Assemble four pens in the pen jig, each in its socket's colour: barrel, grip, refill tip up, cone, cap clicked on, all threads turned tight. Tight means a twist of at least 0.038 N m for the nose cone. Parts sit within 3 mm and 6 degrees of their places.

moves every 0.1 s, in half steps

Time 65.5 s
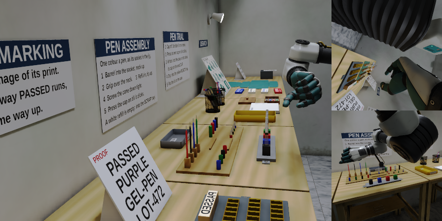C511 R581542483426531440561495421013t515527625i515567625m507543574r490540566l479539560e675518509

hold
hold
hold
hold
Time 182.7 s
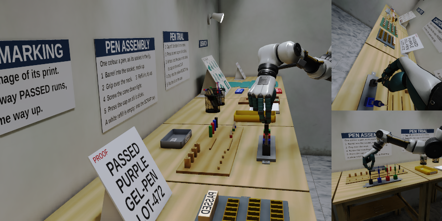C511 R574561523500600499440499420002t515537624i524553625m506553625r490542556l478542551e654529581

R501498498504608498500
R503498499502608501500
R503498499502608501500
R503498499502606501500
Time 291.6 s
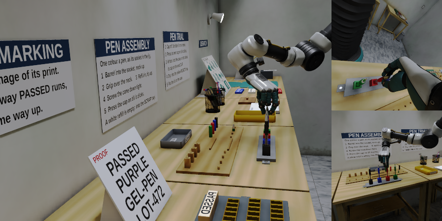C511 R583562554500600500564500423006t514536624i524556626m506558625r490540566l478539559e638517600

R503498499499508502500t500499500i500499500m500496500
R503498499499512502500m500495500
R504498501500532500500t501502500i499498500m499500500
R503498499500558500500t501508498i499496499m500500499
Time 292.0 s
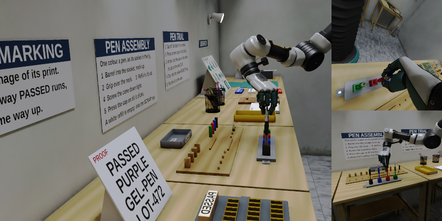C511 R584562554500600500550500413005t514535625i524555626m506555625r490540566l478539559e640518604

R503496502500584500500t502513496i499494498m500499498r500500497l501500497
R503496502500600500500t502513496i498494498m500495498
R503496499500604500500i498494498
R502496497499602502500r500500497l501501498
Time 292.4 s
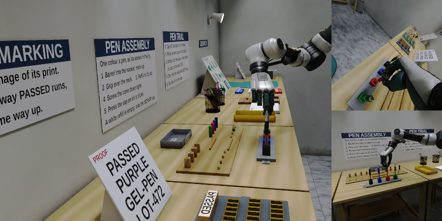C511 R584562555501600501492501400001t514538624i524554626m506555625r490540563l479539557e649519621

R503496495499600502500l501501498
R502498497499600502500r500500497l500500498
R502498497500602500500r500501497l500500498
R501498498502604501500
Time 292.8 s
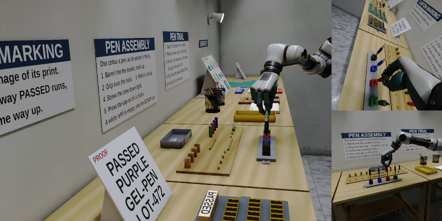C511 R584562554500600499429500429001t514538624i524554626m506555625r490540560l479540554e663527620

R501498498502606501500r500501497l500501498
R501498498503608499500
R501498498501612498500
R502498497501612498500r500501499l500501498
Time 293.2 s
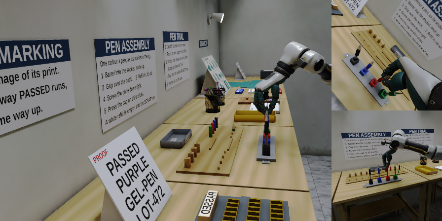C511 R584561554500600499400500508001t514538624i524554626m506555625r490541557l478541552e673537596

R502500497503612499500
R502500497504612498500
R502498497502610497500r500501499
R502498497501604498500
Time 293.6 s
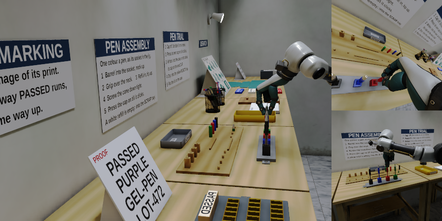C511 R584562554499600499434500575001t514538624i524554626m506555625r490542556l478542551e670535575

R502496497501580498500
R503496499503542499500
R503496499501512498500t502509497i499495498m500497498
Rt502507498
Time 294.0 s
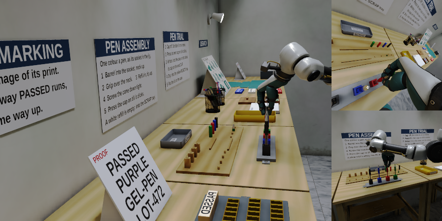C511 R584562554500600500457500590001t514538624i524554626m506555625r490543556l478542550e664531568

hold
R503496499500494500500m500497499l500500501
R501496498500470500500t502504499i499498499m500500499r500499502
R503498499500442500500t501498499i500504499m500504500r500499504l501499503
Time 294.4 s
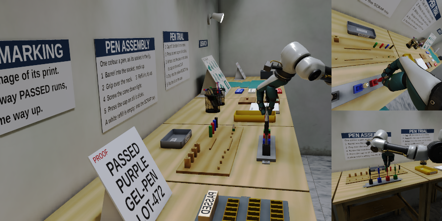C511 R583562554500600500445500584003t514538624i524555626m506556625r490542557l478542551e665532569

R504498501500416500500t501494500i501509500m500506500r500498508l501498507
R504496501500398500500i500507500m500506501r500499505l501498504
R502496501500390500500t500495501i499505500l500499502
R502496501499386502500i499501500r500500502l500500502
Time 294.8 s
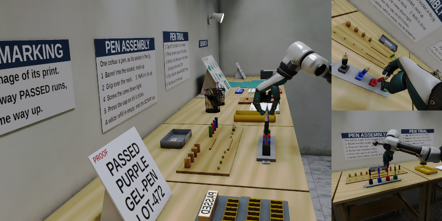C511 R584562554501600500407501537015t515532624i524562625m506562625r490541563l478540556e673537583

R503496499499386502500t500499500
R502496497499386502500i500499500r500500502
R502496497500390500500r500500502l500500501
R501496498498392499500
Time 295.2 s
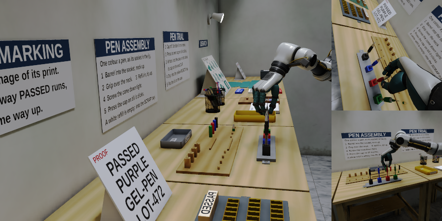C511 R584562554500600501413500451016t515531624i524562625m506562625r490540565l478540558e669534608

R501498498498394499500
R501498498498396499500l501499501
R503498499498398499500
R501496498499398497500
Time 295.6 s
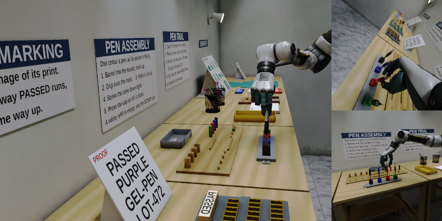C511 R584562554499600501469501405016t515531624i524562625m506562625r490540566l479539560e656522623

R500496500499396497500
R499494497498394499500
R499496497498394499500
R501496498499396497500
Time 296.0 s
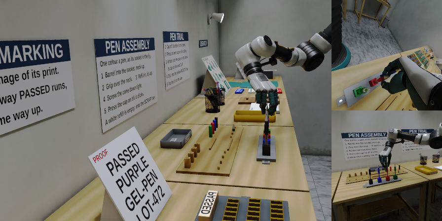C511 R584562554499600500533500405016t515531624i524562625m506562625r490540566l479539560e643518612

R504494498499414497500m500499500
R504494498501452498500
hold
hold
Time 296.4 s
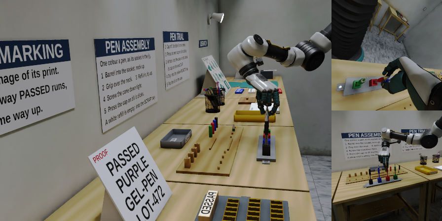C511 R584562554500600500567500425015t515531624i524562625m506561625r490540566l479539560e638517599

hold
hold
hold
R501496498500504500500t500504500i500495500m500495500
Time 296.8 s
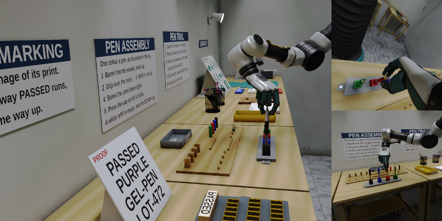C511 R584562554500600500566500425015t515531624i524562625m506561625r490540566l479539560e638517599

R503496499500506500500
R504498501500506500500t500504500i500495500m500495500
R504498501500506500500t500504500i500495500m500495500
R503498499499508502500t500504500i500495500m500495500
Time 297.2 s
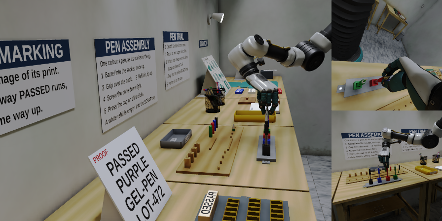C511 R584562554500600500563500422005t515535625i524556626m506555626r490540566l479539560e638517600

R503496499499512502500t500499500m500495500
R503496499500532500500t501504499i499498499m500498499
R502498501500558500500t501510496i499497498m500498497r500500497l500501498
R502498501500584500500t502514495i499497498m500497497l501500497
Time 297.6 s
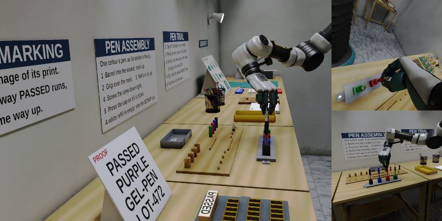C511 R583562554500600500537500407002t515537624i524554625m506554625r490540565l479539558e641518608

R504498501500600500500i499496498r500500497l501500497
R504496498500604500500t502510497i498494498m499495498r500500497l501500497
R504496498499602502500r500500497
R502496497499600502500r500500497l500500498
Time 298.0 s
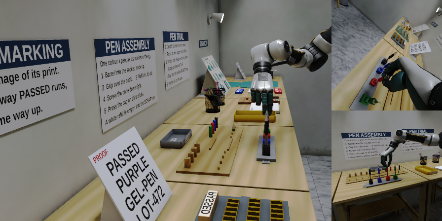C511 R584562554501600500466500406001t514538624i524555626m506553625r490540561l479539555e652520623

R502496497499600502500r500500497l500500498
R501496496502602501500
R499498497502604501500r500501497l500501498
R501498498502606501500
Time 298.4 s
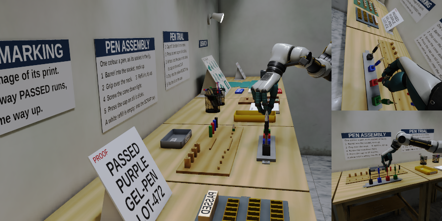C511 R584562554501600499417500444001t514538624i523555625m506553625r491540558l479540553e666531615

R501498498502608501500
R501498498503612499500r499501499l500501499
R501498498503612499500
R501498498503612499500
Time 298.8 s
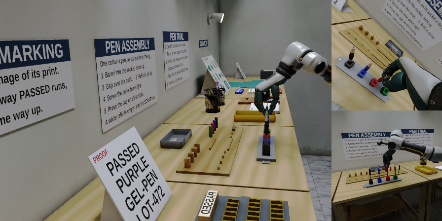C511 R584562554500600498404501527001t514538624i523555625m506553625r490542557l478541552e674537590

R502498497503612499500r500501499l500501499
R502496497504608498500
R502496497504604498500
R501496498503582499500
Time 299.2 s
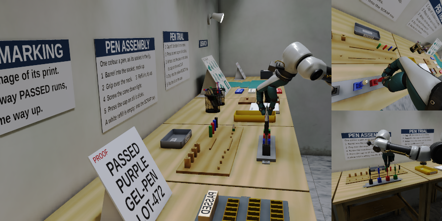C511 R584562554500600499441501581001t514538624i523554625m506553625r490542556l478542551e667533572

R503496499503544499500
hold
hold
hold
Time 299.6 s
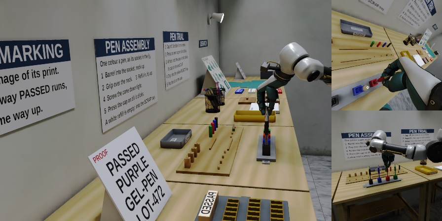C511 R584562554500600500457500590001t514538624i523555625m506553625r490542556l478542551e664531568

R502496497500470500500t502508498i499495498m500497499
R501496498500438500500t501503499i500498499m500499499
R504496501500412500500t500499500i500501500m500501500
R503496502499398502500t499497500i500503500m500504500
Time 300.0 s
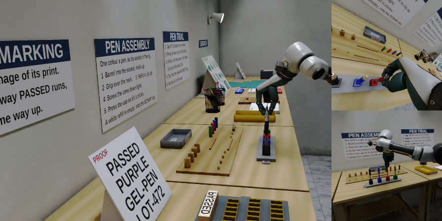C511 R584562554501600500422500562004t515536624i524556626m506554625r490542556l478542551e670535574

R502496501499390502500t499495500i500505500m500505500
R503496499500386500500
R503496499500388500500t500498500i500504500m500504500r500499502l500499501
R501496498500388500500m500503500r500497503
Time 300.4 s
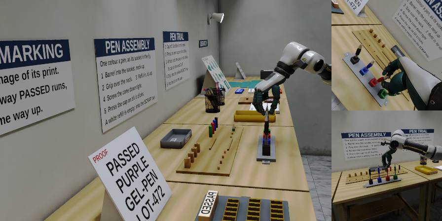C511 R584562554500600501401500487013t514532624i524561625m506559625r490542557l478541551e673537595

R501498498498390499500t501500500m500503500r500499506l501498505
R502498497498392499500r500499504l500499503
R504496498498394499500r500500503l501499506
R501496498498396499500r500500502
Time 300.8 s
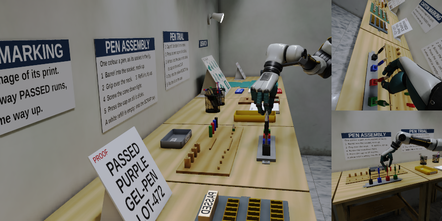C511 R584562554500600501438501422015t515532624i524562625m506562625r490540562l479540557e663528619

R500496500498398499500m501500501r500500502l501499504
R500496500498400499500r500500502l500500502
R500496500498398499500r500500502l500500501
R501496498499394497500r500500502
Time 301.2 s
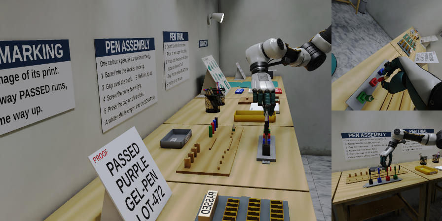C511 R584562554499600501505501400015t515532624i524562625m507562626r490540565l479539559e649519621

R499496497499392497500
R501496496499394497500r500500501
R502494497499414497500
R504494498501454498500
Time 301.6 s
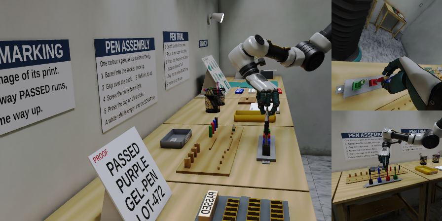C511 R583562554500600499561500421015t515532624i524562625m507562626r490540566l479539559e639517601

hold
hold
R503496502500500500500
hold
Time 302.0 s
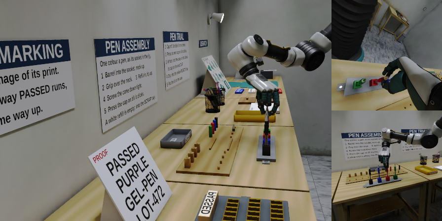C511 R584562554500600500566500425015t515532624i524562625m507562626r490540566l479539559e638517599

Rt500504501i500495500m500494500
R503496499500504500500
R503496499500506500500t500505500i500494500m500494499
R503498499500506500500t500506500i500494500m500494500
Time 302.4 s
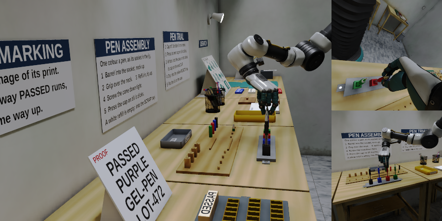C511 R584562554500600500564500424005t515536625i524556626m507556626r490540566l479539559e638517600

R503498499500506500500t500503500i500494500m500494500
R503498499500506500500t501504499i499498499m499499499
R504498501500510500500t501509497i499497498m499499498r500500499l500500499
R503498499500530500500t502514495i498497498m499497497r500500497l500500497
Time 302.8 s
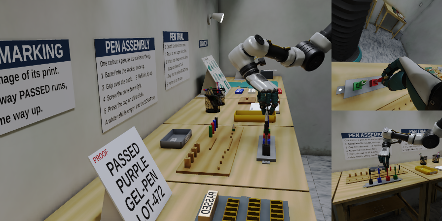C511 R584562554500600500559500419002t515537625i524555626m506554625r490540565l479539559e639517601

R503498499502556501500i498495497l501500497
R502498501502582501500i498492497m500494497r500500497
R504496501499598502500r500500497l501501498
R504496501499604502500m500495498l500500498
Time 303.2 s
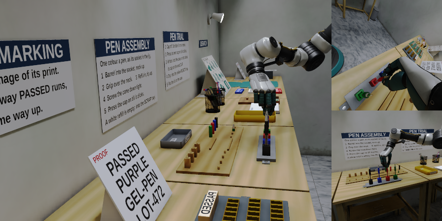C511 R584562554500600501504501400001t514538624i524555625m506553625r490540561l479540555e646519617

R504496498499602502500r500500497l500500498
R502496497499602502500r500500497l500500498
R501498496499602502500
R501498496499602502500r500501498l500501498
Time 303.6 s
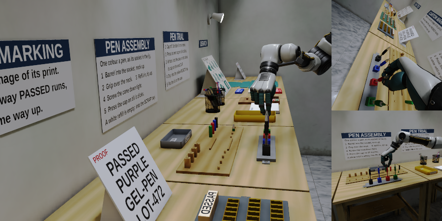C511 R584562554500600500437500422001t514538624i524555626m506553625r490540558l479540553e659524623

R502498497502604501500
R501498498502606501500
R499498497502608501500r499501499l500501499
R501498498503610499500
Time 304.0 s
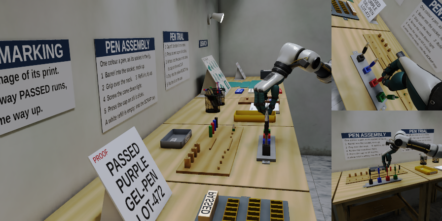C511 R584562554500600499401500486001t514538624i524555625m506553625r490541557l478541552e672536603

R501498498503610499500
R501498498503612499500r500501499
R501498498503612499500
R502496497503610499500
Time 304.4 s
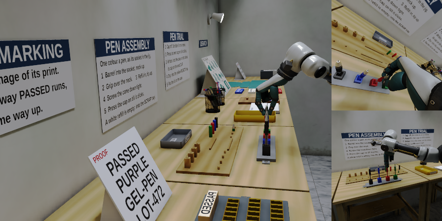C511 R584562554499600499420500560001t514538624i524555625m506553625r490542556l478542551e672537580

R502496497501606498500
R502496497501584498500
R503494499504546498500
hold
